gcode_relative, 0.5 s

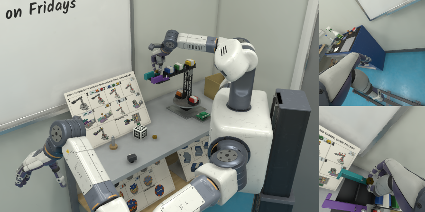R 446 -657 296, 0 0 -100, 67 -74 0, 8, tips 11 31 125, 20 63 126, 7 45 69, -10 42 62, -22 41 55. L 599 309 332, 0 0 -100, -100 0 0, 96, tips 15 12 123, 21 -106 124, 4 -106 125, -13 -107 122, -28 -104 102. Base. Camera 122 1047 1039, 16 -86 -48, -98 -19 1

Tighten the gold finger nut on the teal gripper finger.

T1 G91 G1 X0.0 Y0.0 Z0.0 A0.0 B0.0 C0.0 S14.7
T1 M100 (thumb) -1.6 -18.0 4.1
T1 M100 (index) -4.2 18.2 4.1
